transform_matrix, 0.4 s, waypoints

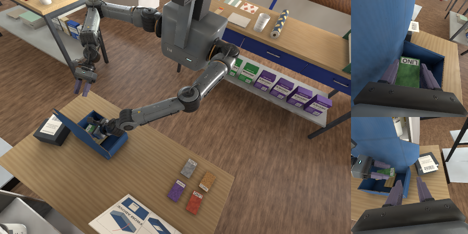R 573 -307 200, 79 20 -58, 25 -97 0, 38. L 673 -160 105, 20 -76 -62, -97 -25 0, 55. Base. Camera 853 360 944, -51 -20 -84, -53 84 12
right matrix: 0.560 0.252 0.789 0.573 0.149 -0.968 0.204 -0.307 0.815 0.004 -0.579 0.200; gripper: 0.038
left matrix: 0.157 -0.968 0.197 0.673 -0.599 -0.252 -0.760 -0.160 0.785 0.001 -0.619 0.105; gripper: 0.055
base: 0.000 0.000 0.000

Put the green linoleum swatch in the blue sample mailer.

right matrix: 0.560 0.252 0.789 0.573 0.149 -0.968 0.204 -0.307 0.815 0.003 -0.579 0.200
left matrix: 0.156 -0.967 0.199 0.673 -0.599 -0.253 -0.760 -0.161 0.786 0.000 -0.619 0.052; gripper: 0.045
